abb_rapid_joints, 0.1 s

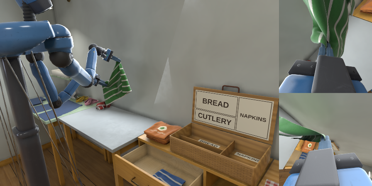R joints -41 51 87 -55 -100 -49, 663 51 1377, 76 -41 -51, 43 -26 86, 2. L joints 6 6 123 21 -76 -65, 601 195 1169, 79 -27 -55, -60 -54 -59, 6. Torso joints 814. Base. Camera -356 -1269 1547, 66 71 -27, 72 -69 -7
T_ROB_R: MoveAbsJ [-40.9,51.3,86.5,-54.8,-99.7,-49.0], vmax, fine, tool0;
T_ROB_R: g_MoveTo 1.9;
T_ROB_L: MoveAbsJ [6.4,6.4,122.6,21.3,-76.2,-65.0], vmax, fine, tool0;
T_ROB_L: g_MoveTo 6.1;
Set_torso [814.2];
Set_base [0.0,0.0,0.0];

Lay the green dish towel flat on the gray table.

T_ROB_R: MoveAbsJ [-41.7,57.8,75.7,-59.3,-101.5,-43.7], vmax, fine, tool0;
T_ROB_R: g_MoveTo 0.9;
T_ROB_L: MoveAbsJ [4.3,5.1,122.8,21.1,-73.6,-60.9], vmax, fine, tool0;
T_ROB_L: g_MoveTo 1.9;
